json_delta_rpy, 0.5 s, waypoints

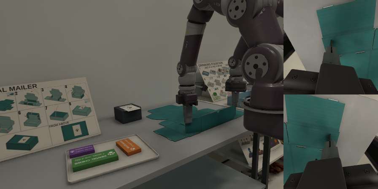R 410 -199 866, 0 0 -100, -91 -42 0, 2. L 394 155 867, 0 0 -100, 94 -33 0, 2. Base. Camera -199 715 1153, 85 -49 -20, -51 -86 -7

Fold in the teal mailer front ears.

{"right": {"position": {"x": 30.1, "y": 51.3, "z": -1.2}, "rotation": {"roll": -0.5, "pitch": 0.1, "yaw": 53.8}, "grip": 0.00}, "left": {"position": {"x": 38.0, "y": -33.0, "z": -2.1}, "rotation": {"roll": 0.3, "pitch": 0.0, "yaw": -55.7}, "grip": 0.00}, "base": {"forward": -0.1, "left": 0.1, "turn_left": 0.0}}
